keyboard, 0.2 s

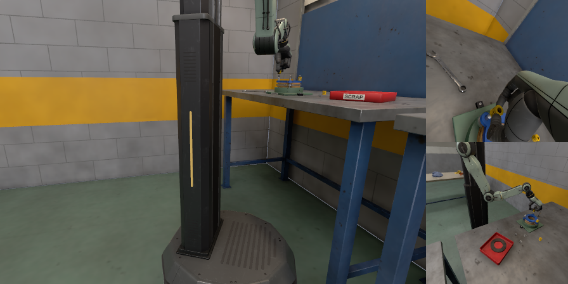R 394 -37 1450, 0 100 0, 54 0 84, 7, tips 22 37 128, 24 72 130, 8 54 76, -14 51 68. Base. Camera 942, 0 26 97, 100 -1 0

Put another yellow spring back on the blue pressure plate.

> f1 x7
